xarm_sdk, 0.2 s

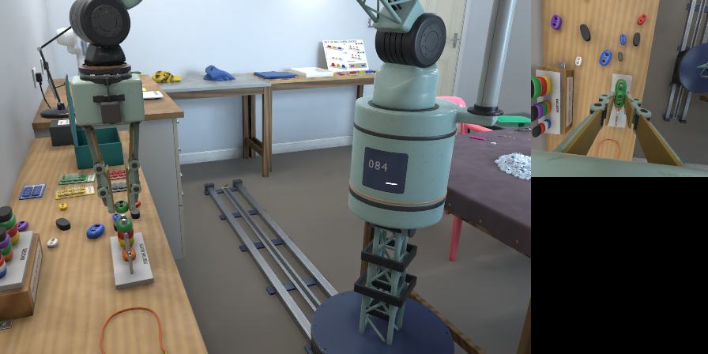R 791 -309 124, -1 -1 -100, -81 59 0, 26. Base. Camera 1313 403 485, -77 -53 -35, -57 82 0
arm.set_servo_cartesian([790.9, -309.0, 123.9, -179.8, -0.8, -125.8])
arm.set_gripper_position(127)
base.move(0.0, 0.0, 0.0)

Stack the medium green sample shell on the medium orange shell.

arm.set_servo_cartesian([811.1, -279.0, 112.4, -180.0, 0.0, -125.0])
arm.set_gripper_position(85)
